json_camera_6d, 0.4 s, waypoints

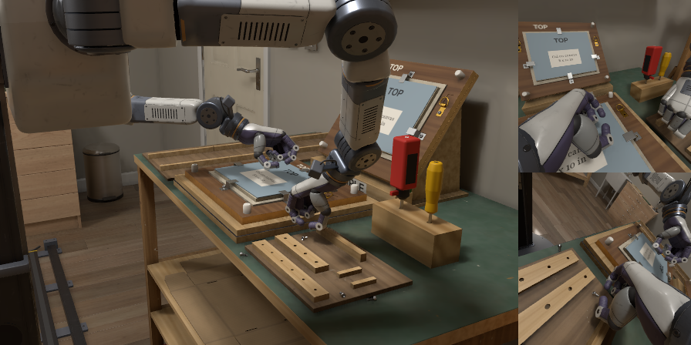R 102 119 1142, 1 95 30, -72 -21 66, 5, tips 18 32 106, 18 61 108, 6 43 74, -10 40 66, -21 39 60. L 59 -11 1304, 38 89 -25, -91 31 -27, 5, tips 17 -32 106, 18 -61 108, 7 -44 74, -10 -41 66, -21 -39 59. Base. Camera 493, 0 -95 -30
{"right": {"position": [0.102, 0.119, 1.142], "rotation": [-0.693, 0.225, -0.685, -0.721, -0.206, 0.662], "gripper": 0.005, "thumb": [0.018, 0.032, 0.106], "index": [0.018, 0.061, 0.108], "middle": [0.006, 0.043, 0.074], "ring": [-0.010, 0.040, 0.066], "little": [-0.021, 0.039, 0.060]}, "left": {"position": [0.059, -0.011, 1.304], "rotation": [0.159, -0.328, -0.931, -0.911, 0.314, -0.266], "gripper": 0.005, "thumb": [0.017, -0.032, 0.106], "index": [0.018, -0.061, 0.108], "middle": [0.007, -0.044, 0.074], "ring": [-0.010, -0.041, 0.066], "little": [-0.021, -0.039, 0.059]}, "base": [0.000, 0.000, 0.000]}

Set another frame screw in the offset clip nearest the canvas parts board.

{"right": {"position": [0.100, 0.145, 1.153], "rotation": [-0.606, 0.244, -0.757, -0.795, -0.182, 0.578], "gripper": 0.005, "thumb": [0.018, 0.032, 0.107], "index": [0.018, 0.061, 0.108], "middle": [0.006, 0.043, 0.074], "ring": [-0.010, 0.040, 0.065], "little": [-0.021, 0.039, 0.060]}, "left": {"position": [0.059, -0.011, 1.304], "rotation": [0.158, -0.327, -0.932, -0.912, 0.313, -0.265], "gripper": 0.006, "thumb": [0.017, -0.032, 0.106], "index": [0.018, -0.061, 0.108], "middle": [0.007, -0.044, 0.074], "ring": [-0.010, -0.041, 0.065], "little": [-0.021, -0.039, 0.059]}, "base": [0.000, 0.000, 0.000]}
